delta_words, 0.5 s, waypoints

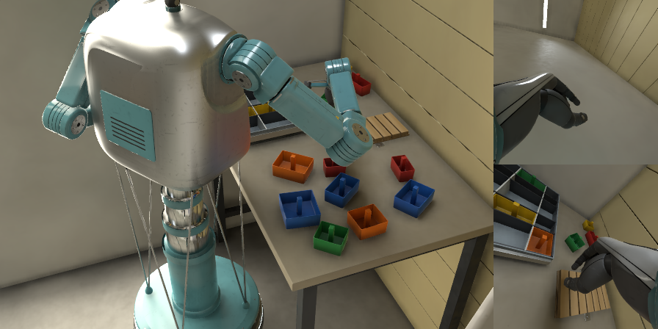R 237 992 1509, 0 100 0, 19 0 98, 11, tips 15 28 124, 15 65 125, 6 43 74. L -265 816 1690, 60 10 80, -6 99 -9, 11, tips 15 -29 124, 15 -65 125, 6 -44 74. Base. Camera 1107, -2 62 78, 100 3 0

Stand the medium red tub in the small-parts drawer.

R right 93 near 88 cw 32 open 1t500499500i500500500m500500500 L right 0 open 1t500499500i500500500m500500500 B500500500
